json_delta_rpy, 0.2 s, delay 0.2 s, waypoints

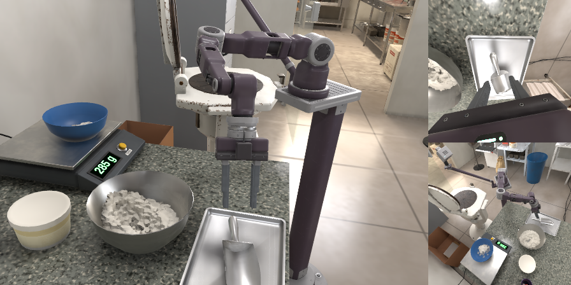R 548 227 117, 20 33 -92, -86 51 0, 50. Camera 965 704 591, -51 -72 -46, -83 56 5

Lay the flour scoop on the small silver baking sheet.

{"arm": {"position": {"x": -10.1, "y": -6.3, "z": 63.8}, "rotation": {"roll": -0.3, "pitch": 0.6, "yaw": 0.1}}}
